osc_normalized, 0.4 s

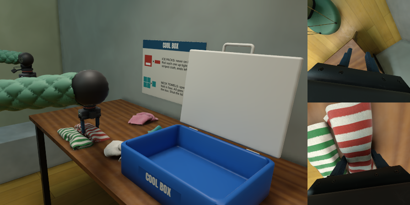R 618 -302 26, 0 1 -100, 99 -16 0, 72. L 546 262 158, 0 0 -100, 86 50 0, 41. Camera -76 -1317 525, 74 61 -27, 64 -77 3

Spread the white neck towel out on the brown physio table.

[0.000, -0.007, 0.134, 0.000, 0.000, 0.000, -0.31, 0.000, 0.000, 0.000, 0.000, 0.000, 0.000, 0.26]
